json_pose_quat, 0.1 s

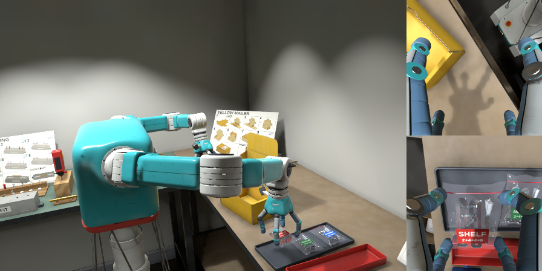R 459 -374 897, 2 0 -100, 77 -64 1, 85, tips 0 -51 123, 46 0 123, 0 47 123, -52 0 123. L 380 88 964, 5 -33 -94, -99 -17 1, 126, tips 0 73 123, 73 0 123, 0 -73 123, -73 0 123. Base. Camera 13 -1158 1461, 27 93 -26, 95 -30 -8
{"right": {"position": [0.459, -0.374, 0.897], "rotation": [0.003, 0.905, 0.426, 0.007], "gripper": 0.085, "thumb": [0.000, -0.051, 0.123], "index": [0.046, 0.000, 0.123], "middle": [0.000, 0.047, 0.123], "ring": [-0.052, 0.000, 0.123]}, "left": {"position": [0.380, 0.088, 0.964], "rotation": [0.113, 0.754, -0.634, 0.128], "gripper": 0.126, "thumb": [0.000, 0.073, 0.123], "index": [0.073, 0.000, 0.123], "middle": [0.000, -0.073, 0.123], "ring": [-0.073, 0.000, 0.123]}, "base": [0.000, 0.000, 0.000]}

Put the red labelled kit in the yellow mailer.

{"right": {"position": [0.461, -0.374, 0.896], "rotation": [0.003, 0.905, 0.426, 0.006], "gripper": 0.070, "thumb": [0.000, -0.022, 0.118], "index": [0.004, 0.000, 0.108], "middle": [-0.001, 0.004, 0.108], "ring": [-0.005, 0.000, 0.109]}, "left": {"position": [0.382, 0.088, 0.962], "rotation": [0.114, 0.755, -0.634, 0.127]}, "base": [0.022, -0.001, 0.053]}
